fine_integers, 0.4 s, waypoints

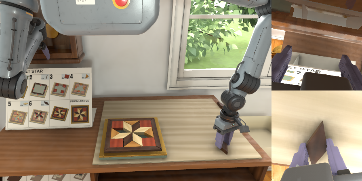R -17 -470 30, 0 0 -100, 38 -93 0, 37. L 336 381 323, 56 0 -83, 0 -100 0, 94. Base. Camera -678 -65 595, 90 -5 -42, -5 -100 0
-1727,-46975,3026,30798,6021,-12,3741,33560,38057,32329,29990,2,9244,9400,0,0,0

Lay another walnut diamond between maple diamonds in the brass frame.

-1482,-45282,6697,30594,6917,-38,2741,33559,38059,32330,29990,1,9243,9400,-9,-5,0
